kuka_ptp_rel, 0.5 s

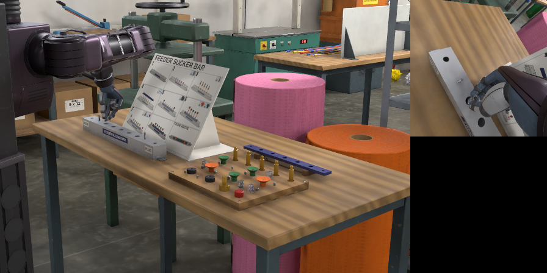R joints 92 4 -109 78 75 -67 81, 528 81 71, -29 1 -96, 96 -3 -29, 7, tips 12 28 104, 19 47 106, 5 49 105, -8 35 48, -18 34 44. Torso joints 638. Base. Camera -1039 -1154 550, 85 46 -27, 48 -88 0

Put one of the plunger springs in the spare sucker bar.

PTP_REL {A1 -0.78, A2 -0.41, A3 -0.19, A4 -0.69, A5 -0.56, A6 0.36, A7 0.07}
GRIP(0.0)
